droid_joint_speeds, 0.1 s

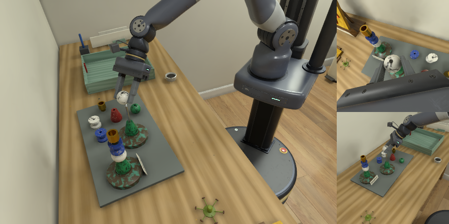R joints 36 44 76 49 39 101, 616 -279 203, 66 10 -74, 15 -99 0, 43. Torso joints 541. Base. Camera 982 221 663, -57 -49 -66, -61 79 -6

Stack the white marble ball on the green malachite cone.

[0.00, 0.05, 0.01, 0.05, -0.04, -0.07, 0.70, 0.000, 0.000, 0.000, 0.00]
